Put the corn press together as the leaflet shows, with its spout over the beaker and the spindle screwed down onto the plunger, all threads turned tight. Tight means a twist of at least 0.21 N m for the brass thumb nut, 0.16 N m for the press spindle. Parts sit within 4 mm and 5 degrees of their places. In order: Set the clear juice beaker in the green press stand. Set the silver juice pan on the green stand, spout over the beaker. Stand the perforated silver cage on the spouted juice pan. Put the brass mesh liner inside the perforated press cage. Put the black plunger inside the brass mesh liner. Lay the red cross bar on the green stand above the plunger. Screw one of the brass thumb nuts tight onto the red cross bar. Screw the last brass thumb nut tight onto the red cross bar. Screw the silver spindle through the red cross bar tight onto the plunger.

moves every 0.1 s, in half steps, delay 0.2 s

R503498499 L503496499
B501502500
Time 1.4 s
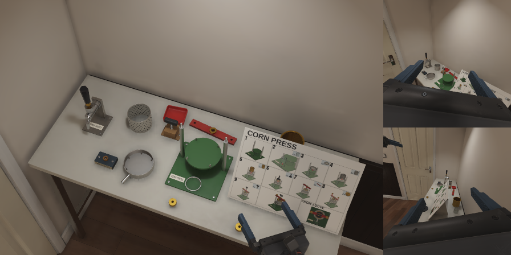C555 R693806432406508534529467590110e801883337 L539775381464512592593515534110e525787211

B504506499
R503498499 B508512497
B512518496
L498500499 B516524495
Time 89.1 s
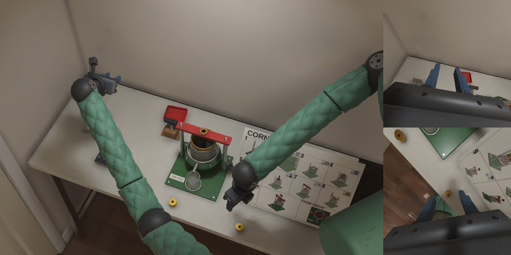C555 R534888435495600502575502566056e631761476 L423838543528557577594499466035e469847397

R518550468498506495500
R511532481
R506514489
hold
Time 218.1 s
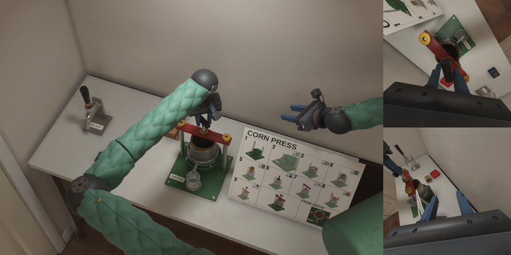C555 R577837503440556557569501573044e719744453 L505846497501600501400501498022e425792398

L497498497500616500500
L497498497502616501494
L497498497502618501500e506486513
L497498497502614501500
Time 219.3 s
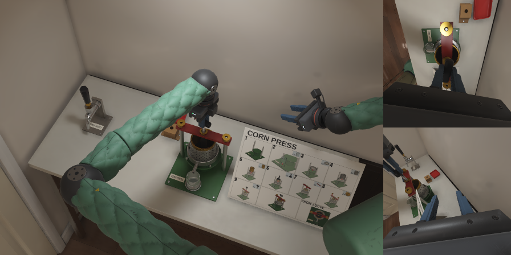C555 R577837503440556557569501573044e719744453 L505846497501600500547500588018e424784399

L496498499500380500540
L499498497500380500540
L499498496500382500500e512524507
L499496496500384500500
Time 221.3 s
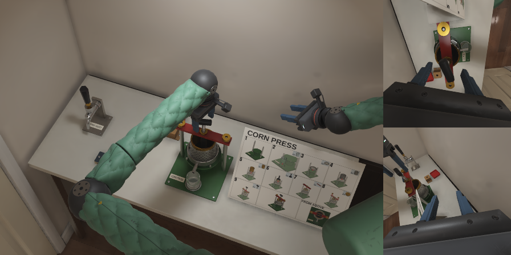C555 R577837503440556557569501573044e719744453 L505847497501600500431501428070e426798397

L499498497502596501460
L499496497502608501473
L499496497500610500500e504482512
L497498497500612500500
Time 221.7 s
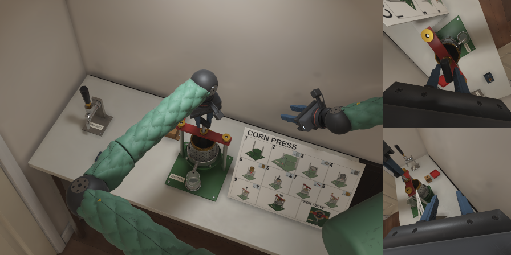C555 R577837503440556557569501573044e719745453 L505847497501600501402501482018e425794397

L497498497500612500500
L497498497502612501500e506484513
L497498497502612501500
L497498497502610501500
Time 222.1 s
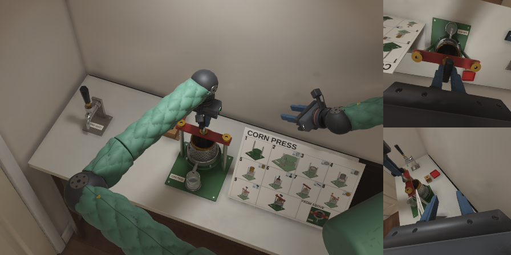C555 R577837503440556557569501573044e719744453 L505847497501600500419501558018e425790398

L497498497502606501500
L497498497502588501500e508490513
L496498499502562501500
L496496499502552501500
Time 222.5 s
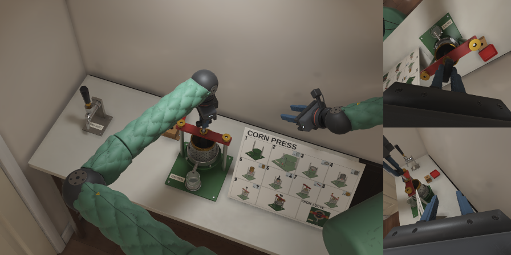C555 R577837503440556557569501573044e719744453 L505847497501600500478500597018e424787399

L496496499502550501500
L496496499502550501500
L496496499502546501500
L496496499502528501500
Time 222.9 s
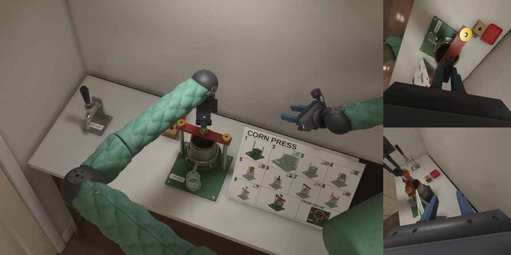C555 R577837503440556557569501573044e719744453 L505847497501600500518500598018e424785399

hold
hold
L496496499500506500500
L496496499500510500500e509496512
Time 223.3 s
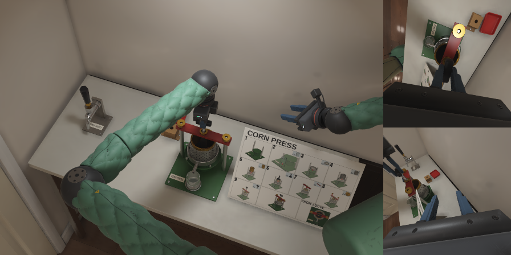C555 R577837503440556557569501573044e719744453 L505847497501600500526500597018e424785399

hold
hold
hold
L496496499502506501500
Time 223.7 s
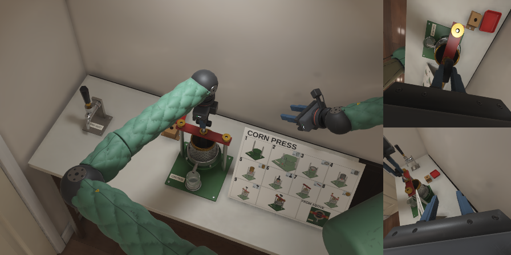C555 R577837503440556557569501573044e719745453 L505847497501600500530500596018e424784399

L496496499502510501500
hold
hold
L496496499502506501500
L496496499502510501500
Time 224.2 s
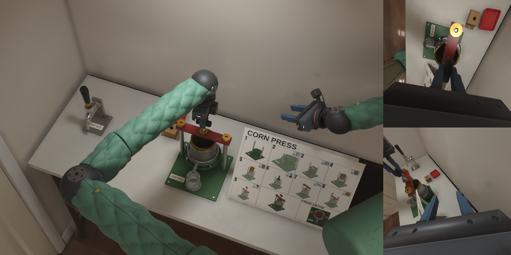C555 R577837503440556557569501573044e719745453 L505847497501600500534500594018e424784399

hold
hold
L496496499502506501500
L496496499502510501500
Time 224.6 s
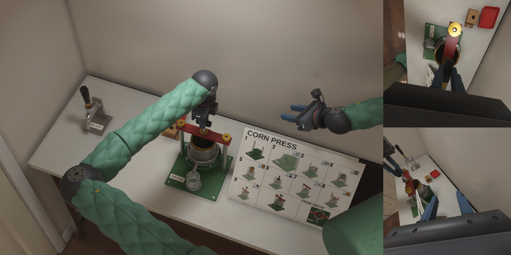C555 R577837503440556557569501573044e719745453 L505847497501600500537500593018e424784399

hold
hold
L499498497500500500500
hold
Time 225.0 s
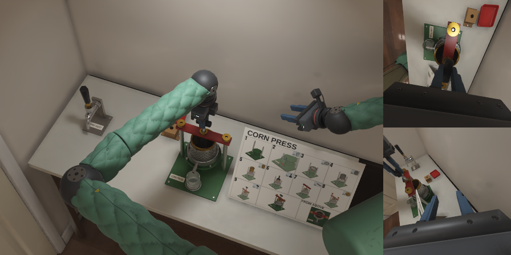C555 R577837503440556557569501573044e719745453 L505847497501600500541500591018e424784399

hold
hold
L499498497500500500522
hold
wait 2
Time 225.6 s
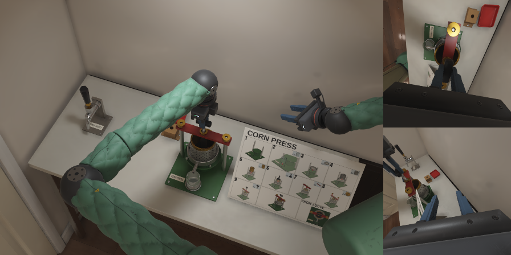C555 R577837503440556557569501573044e719745453 L505847497501600500540500592039e424784399

L499496496
hold
hold
hold
L498488499502502501500
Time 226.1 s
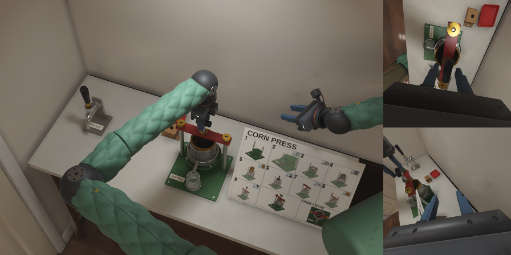C555 R577837503440556557569501573044e719744453 L505847497501600500541500591040e424784399

L497478497
L493464489
L490456475
L483450458
L476450436
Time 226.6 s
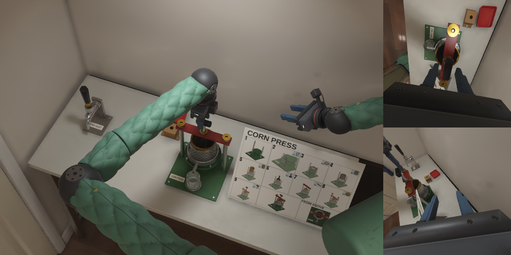C555 R577837503440556557569501573044e719744453 L504842496501600501541499591040e422781397

L467452416
L462456405e454480439
L464464410e461480443
L469470423
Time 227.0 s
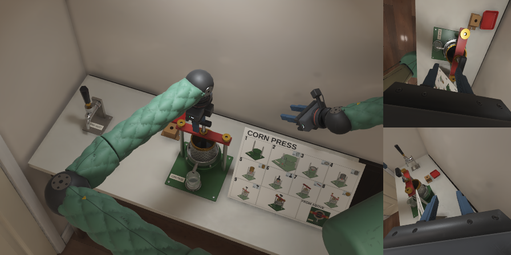C555 R577837503440556557569501573044e719745453 L499833482501600501541499591040e412777385

L478478443
L484484462
L494492481
hold
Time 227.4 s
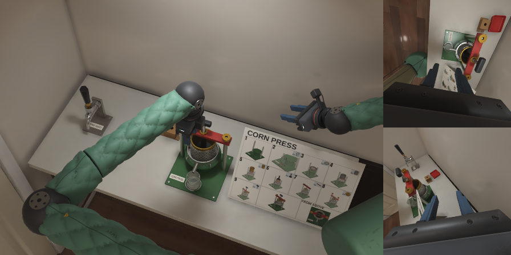C555 R576837503440556557569500572044e719745453 L493827468501600501541499591040e406774375

hold
hold
hold
hold
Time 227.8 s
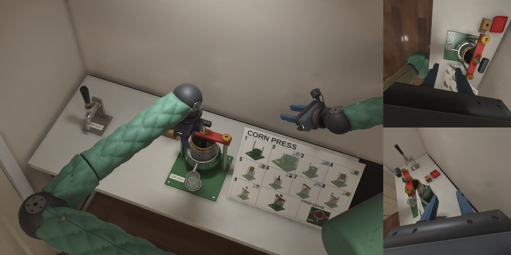C555 R576838503440557557569500573044e719745453 L492827467501600501541499591040e405774374

hold
L503498497
hold
hold
L501496498
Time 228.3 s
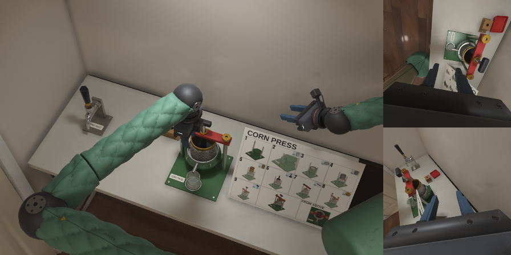C555 R576837503440556557569500573044e719745453 L493827467501600501541499591040e405774374

hold
hold
hold
hold
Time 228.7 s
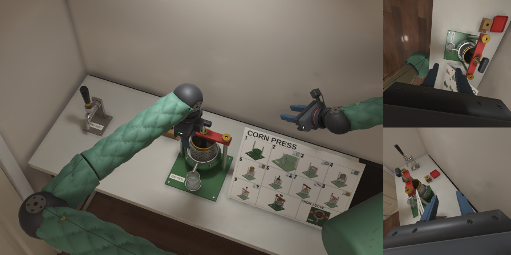C555 R576837503440556557569500573044e719745453 L493827467501600501541499591040e405774374

hold
hold
hold
hold
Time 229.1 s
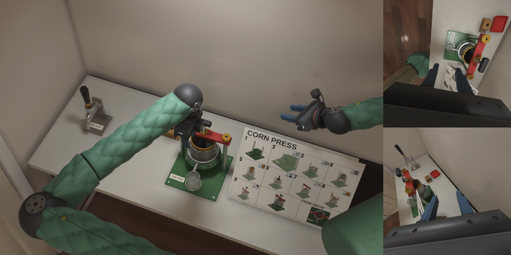C555 R576837503440556557569500573044e719745453 L493827467501600501541499591040e405774374

done
